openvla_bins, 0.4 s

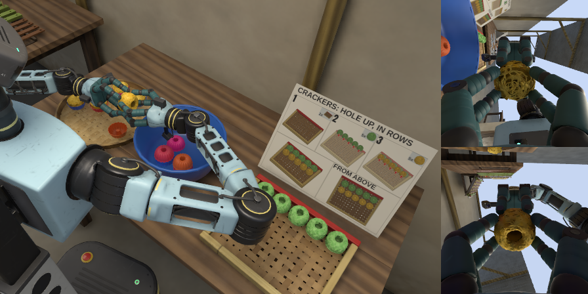R -257 -124 984, -89 -32 32, -45 65 -61, 41, tips 19 -28 131, 19 29 131, -19 30 131, -19 -29 131. L -280 -133 992, 89 32 -32, -2 -69 -73, 37, tips 19 26 131, 19 -26 131, -19 -27 131, -19 28 130. Base. Camera 908, 6 -66 -75

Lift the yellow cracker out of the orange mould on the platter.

128 128 128 128 128 128 50 128 133 126 128 119 126 128 118 126 128 138 126 128 128 128 128 128 128 51 128 131 129 128 123 130 128 123 130 128 131 129 128 128 128
